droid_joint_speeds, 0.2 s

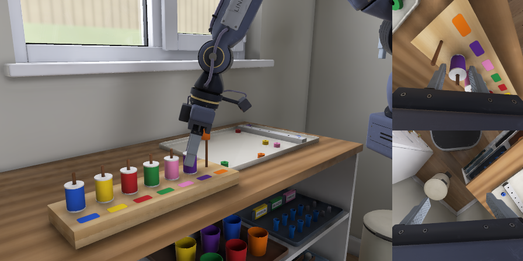R joints -45 27 -9 101 -13 64 43, 377 -10 292, 0 0 -100, 0 100 0, 110. L joints 65 27 -15 109 -3 11 13, 150 627 68, 1 25 -97, -100 6 0, 44. Torso joints 541. Base. Camera -527 665 289, 97 -8 -23, -8 -100 0

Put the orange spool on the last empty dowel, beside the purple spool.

[0.00, 0.00, 0.00, 0.00, 0.00, 0.00, 0.00, 0.00, -0.14, -0.33, -0.12, 0.05, -0.05, 0.29, 0.03, 0.60, 0.000, 0.000, 0.000, 0.00]
